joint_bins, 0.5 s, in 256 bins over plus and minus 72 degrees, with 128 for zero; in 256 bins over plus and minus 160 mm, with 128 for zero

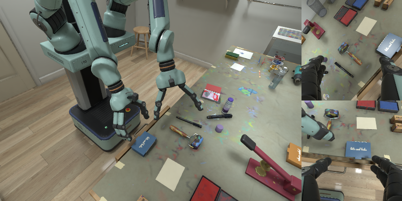R joints -13 45 -29 115 139 11 -65, 663 -278 827, 48 3 -88, 7 -100 0, 116, tips 0 -70 176, 15 68 178, -15 68 178. L joints -23 70 11 64 135 -46 -63, 779 -150 895, 46 -12 -88, -68 -69 -26, 152, tips 0 92 177, 15 -91 178, -15 -91 178. Torso joints 520. Camera 956 -591 1371, -43 60 -68, 79 61 4

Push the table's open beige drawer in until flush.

103 148 106 155 150 192 101 232 128 119 129 128 139 128 128 138 128 132 117 128 143 125 132 129 255 128 128 128 128 128 128 128 128 128 128
